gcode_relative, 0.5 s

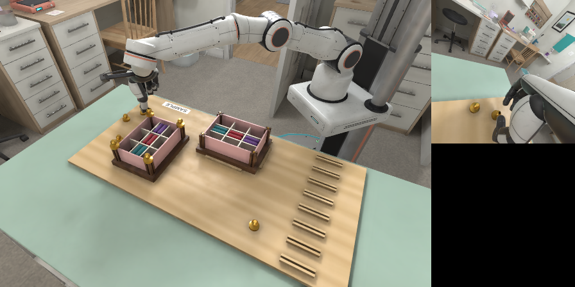R 829 -102 46, -1 0 -100, 4 -100 0, 15, tips 25 41 154, 25 93 157, 9 62 105, -14 57 94, -30 56 84. Camera 853 740 632, -25 -67 -70, -94 35 1

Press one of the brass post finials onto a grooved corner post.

G91 G1 X0.2 Y-0.1 Z-1.7 A0.0 B0.0 C0.0 S15.1
